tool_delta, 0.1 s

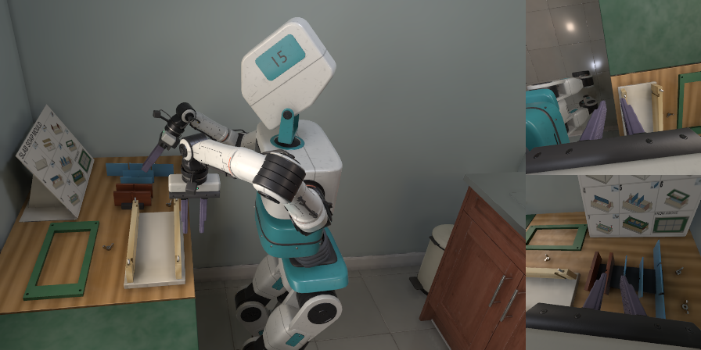R -378 878 1446, -56 79 -24, -14 19 97, 32. L -135 775 968, -3 100 4, -98 -2 -18, 34. Base. Camera 1004, 4 52 85, 100 -7 0

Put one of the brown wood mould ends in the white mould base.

R508489518494501498500 L500500500500500500500 B500500500
